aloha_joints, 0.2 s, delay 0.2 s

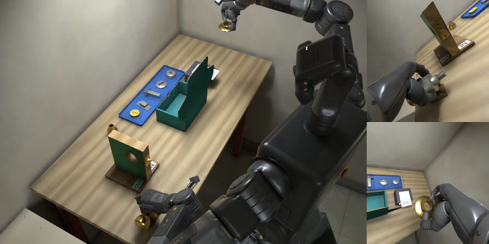R joints 115 56 -99 89 -109 84 -120, 552 -377 1191, 0 0 -100, 87 -49 0, 22, tips 17 21 107, 17 71 108, 7 45 63, -10 43 56, -22 41 51. L joints 31 67 -79 135 -10 -80 99, 337 278 862, 22 9 -97, -94 -26 -24, 43, tips 16 -17 124, 24 -76 125, 7 -76 125, -10 -42 56, -22 -41 51. Torso joints 360. Base. Camera -145 623 1939, 46 -49 -74, -73 -68 0
[0.538, 1.173, -1.382, 2.351, -0.172, -1.396, 1.721, 0.45, 0.016, -0.017, 0.124, 0.024, -0.076, 0.125, 0.007, -0.076, 0.125, -0.010, -0.042, 0.056, -0.022, -0.041, 0.051, 1.999, 0.977, -1.721, 1.549, -1.905, 1.461, -2.087, 0.23, 0.017, 0.021, 0.107, 0.017, 0.071, 0.108, 0.007, 0.045, 0.063, -0.010, 0.043, 0.056, -0.022, 0.041, 0.051, 0.360, 0.000, 0.000, 0.000]

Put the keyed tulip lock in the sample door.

[0.497, 1.154, -1.414, 2.310, -0.297, -1.378, 1.734, 0.30, 0.022, -0.072, 0.097, 0.021, -0.046, 0.116, 0.005, -0.048, 0.114, -0.010, -0.042, 0.056, -0.022, -0.042, 0.050, 1.999, 0.977, -1.721, 1.549, -1.905, 1.462, -2.087, 0.07, 0.017, 0.025, 0.105, 0.017, 0.066, 0.106, 0.007, 0.045, 0.063, -0.011, 0.042, 0.056, -0.021, 0.041, 0.051, 0.360, 0.000, 0.000, 0.000]
